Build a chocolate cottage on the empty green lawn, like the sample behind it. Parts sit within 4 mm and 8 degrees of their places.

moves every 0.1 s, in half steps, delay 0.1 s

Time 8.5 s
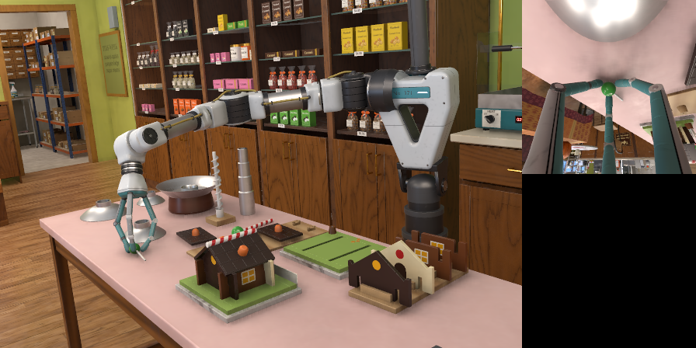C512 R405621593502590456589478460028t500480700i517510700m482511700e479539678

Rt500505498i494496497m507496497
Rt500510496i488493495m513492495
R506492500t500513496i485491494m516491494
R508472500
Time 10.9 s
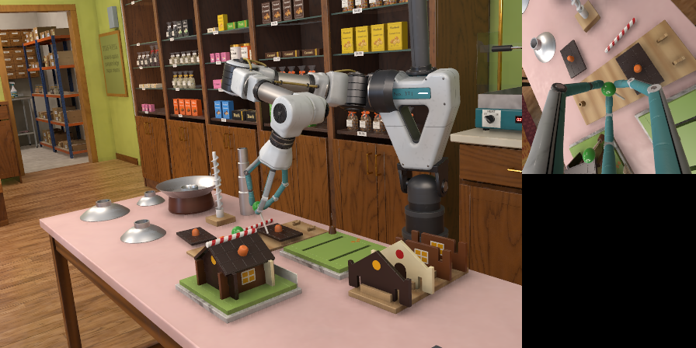C512 R494597590466586538576550457024t500482699i515509699m483510699e486514645

R640474487538508518500e647392341
R642478490536510518500e644438361
R637482491537508516500m516488493e641474370
R635482490537508516500e650484382
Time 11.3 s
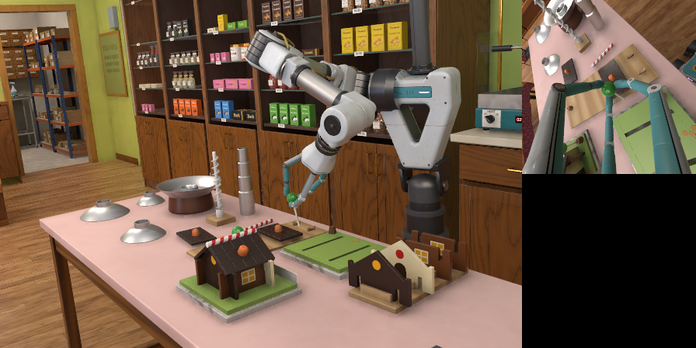C512 R517593589460571558568565467024t500482699i515509699m483510699e509497619

R628484492533508515500e637504398
R599502493526506512500e601522425
R562520496e555536450
R527524500508502502500e522528476
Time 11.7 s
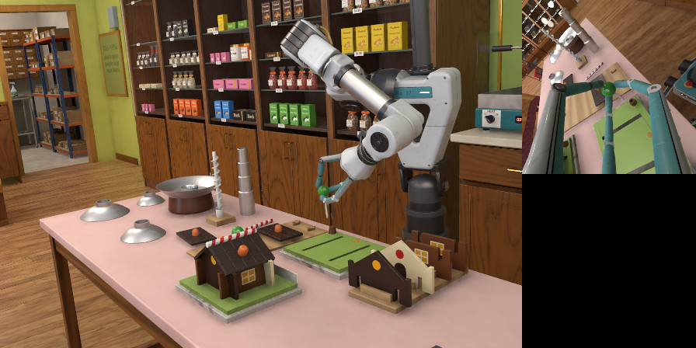C512 R537589588457555571561576478023t500482699i514509699m483510699e532495601

R510514501
hold
hold
hold
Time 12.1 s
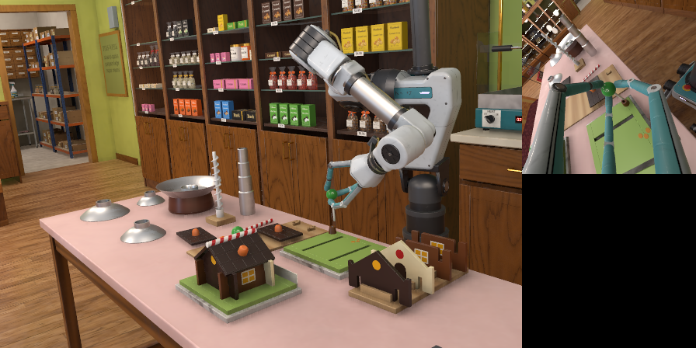C512 R540592588457552574560578480023t500482699i514509699m483510699e535499598

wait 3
R502498501
R500500500
hold
hold
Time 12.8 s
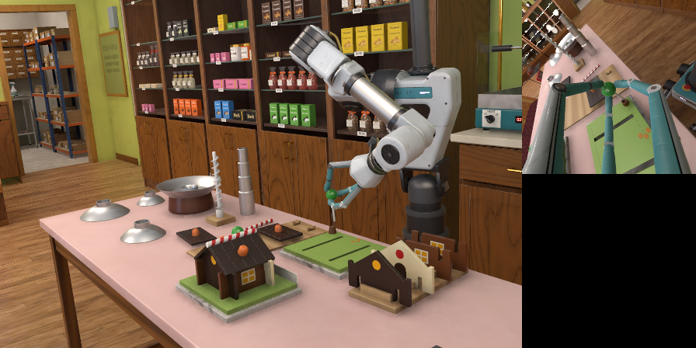C512 R540593588457552574560578480023t500482699i514509699m483510699e535499598

hold
hold
R503504505494500506500
R501510509490500512500
R501512509
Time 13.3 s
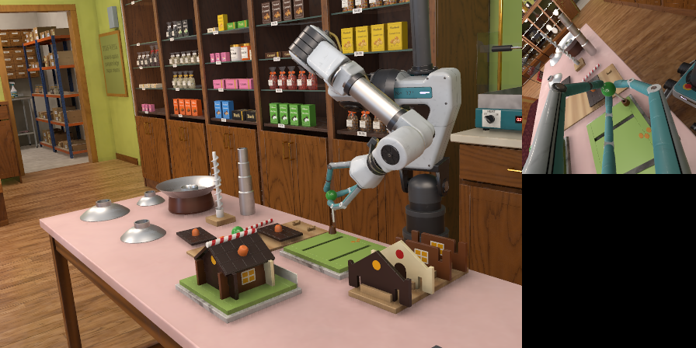C512 R540593589456552573559578479023t500482699i514509699m483510699e535499598

R503510505496500507500
R503510503
R504512501
R502514501
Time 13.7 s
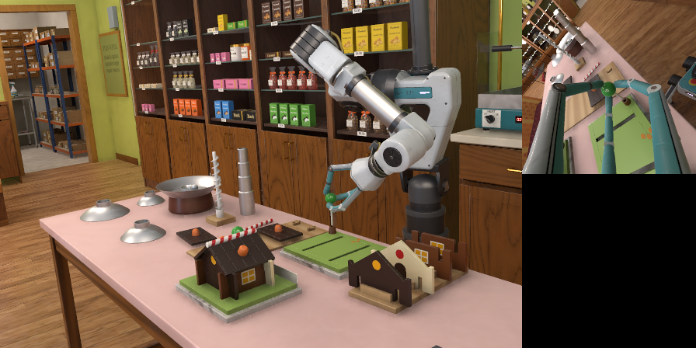C512 R540595589454553571555580477023t500482699i514509699m483510699e535499598

R502516501
R503520499
R502522501
R504516501
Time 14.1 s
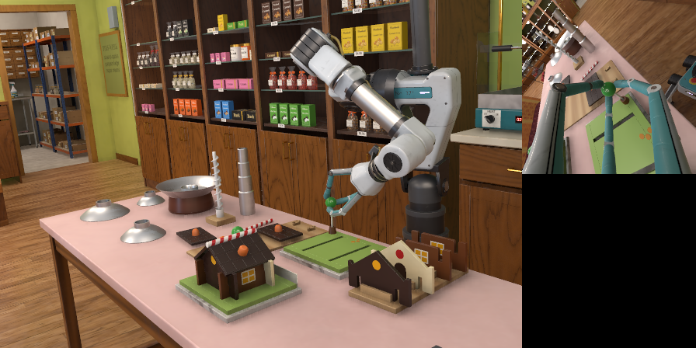C512 R540599589454553571555580477023t500482699i514509699m483510699e535501597

hold
hold
hold
Rt500510497i488492495m512491496
Rt500503499i496497499m504497499
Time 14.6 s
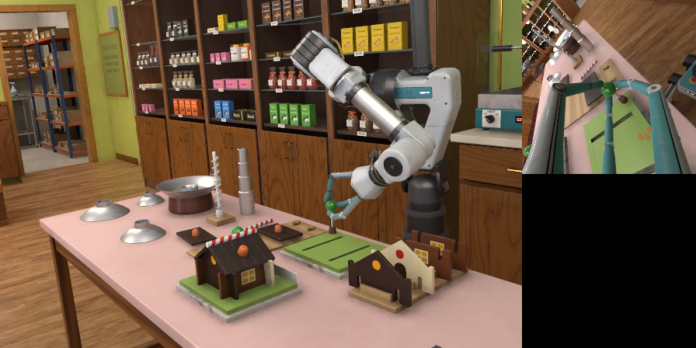C512 R540600589454553571555580477023t500482699i514509699m483510699e535502596

Rt500499500i501500500m499500500
Rt500499500i501501500m499501500
Rt500499500i501501500m499501500
Rt500498500i502501500m499501500
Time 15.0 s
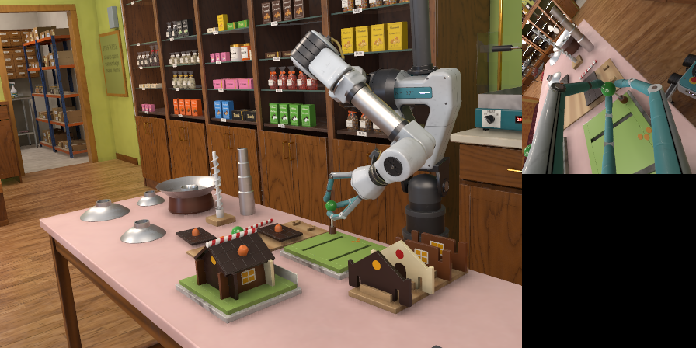C512 R540600589454553571555580477027t500480699i516510700m481511699e535502596

Rt500495500i506503500m496502500
Rt500494500i506503500m496502500
hold
Ri502501500
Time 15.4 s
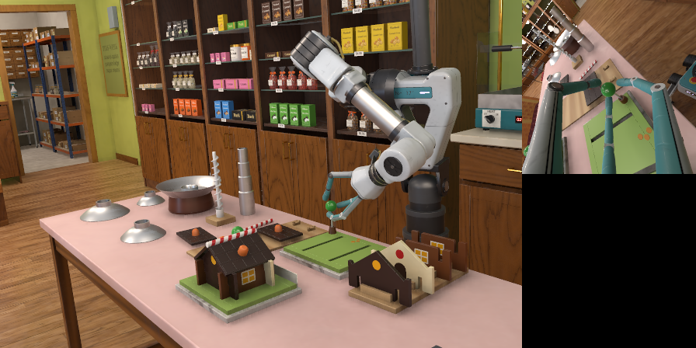C512 R540600589454553571555580477037t500475699i521513700m478513699e535502596

hold
hold
hold
R503496497t500499500
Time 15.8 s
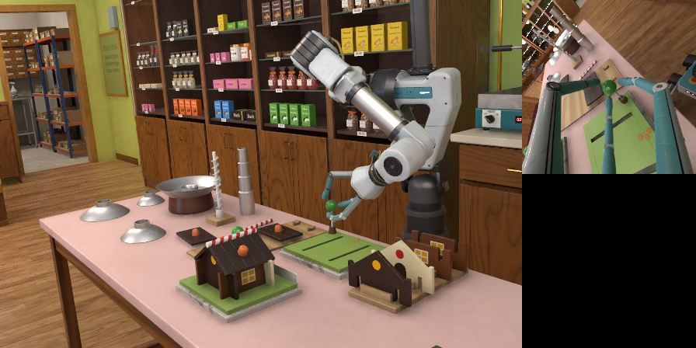C512 R540600589454553571555580477041t500473699i523514700m477513700e535502596

R511482487
R522468471499498497500e521490494
R533462454496490486500e518486497
R542468440492478472500e508486502
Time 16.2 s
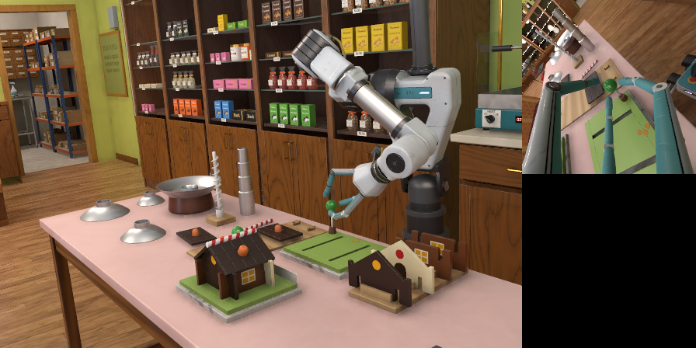C512 R541598587454553571556579477041t500472699i523514700m477513700e536502596

R546478428490470459500e496492505
R547486423488466452500e485500508
R548490421488464450500e484508503
R548494421488462450500
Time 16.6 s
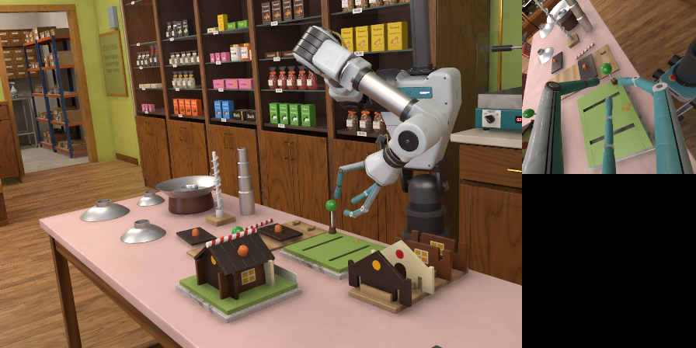C512 R549595574457567560576563484041t500472699i523514700m477513700e537499597

R548494421486462450500
R546496420486462452500
R546496420485462453500
R546496420485458455500e486524498
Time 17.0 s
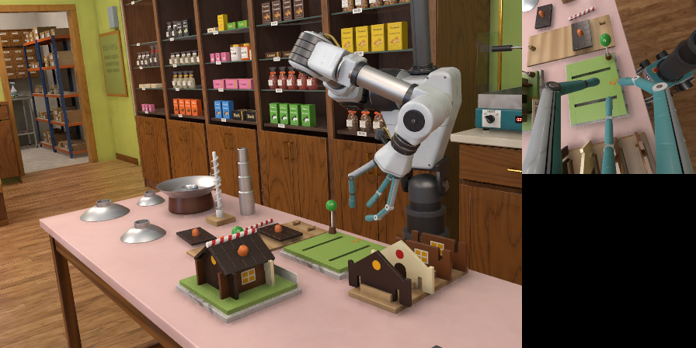C512 R557596560467582547592539498041t500472699i523514700m477513700e533502597

R548496421481456460500
R547496423478452464500
R549496423475450467500
R549496423474450469500e489514501
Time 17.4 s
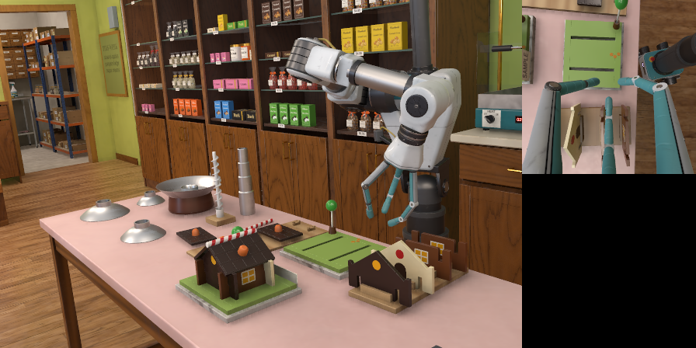C512 R565596546477592530596518520041t500472699i523514700m477513700e531505597

R548498421474450469500e492516500
R548498421474450469500
R545500422474450469500
R542502425475452471500
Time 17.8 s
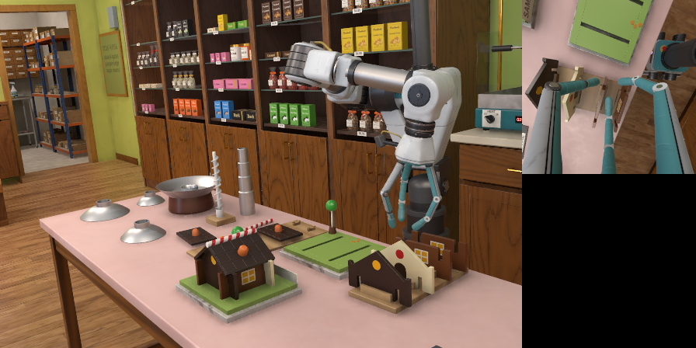C512 R573596532488599512589505545041t500472699i523514700m477513700e530508597

R533516441482464478500
R523526461488476486500
R514526481492488491500
hold
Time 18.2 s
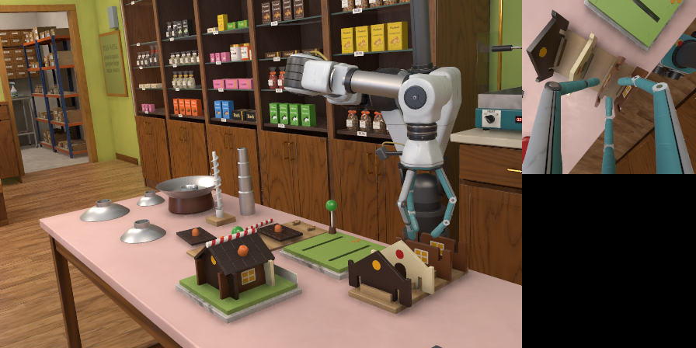C512 R579599522499600501579500562041t500472699i523514700m477513700e528514596

hold
hold
hold
R499514504
R498530506e499510497
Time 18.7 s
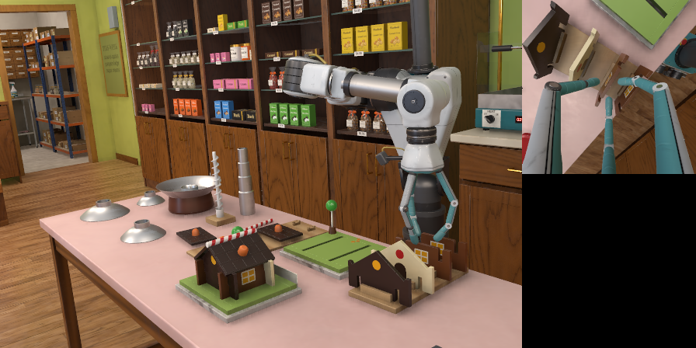C512 R579601521500600499578500563041t500472699i523514700m477513700e527516597

R498542506502500501500e499520496
R501542503e501520496
R504528501
R502514501
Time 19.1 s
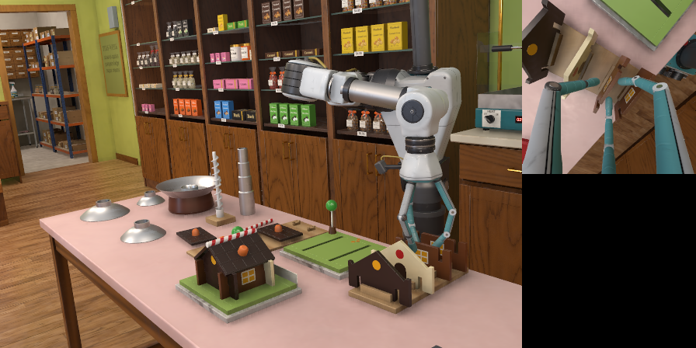C512 R579606522500600500578500563041t500472699i523514700m477513700e527518596

hold
hold
hold
hold
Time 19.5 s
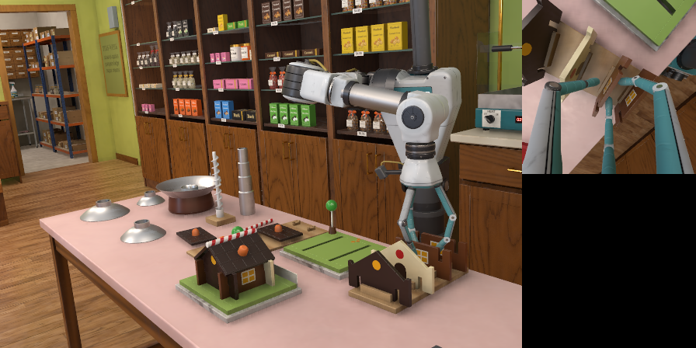C512 R579608522500600500578500563041t500472699i523514700m477513700e527519596

Rt500503501i495497500m505497500
Rt500506500
Rt500507499i495497500m505497500
Rt500508499m502499500
Rt500507499
